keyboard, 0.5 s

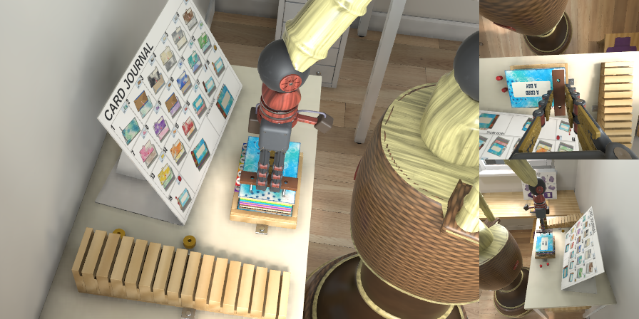R 100 951 754, 0 100 1, -14 1 -99, 25. Camera 1876, 3 77 64, 100 -5 0

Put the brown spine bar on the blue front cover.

> f11 s1 x25
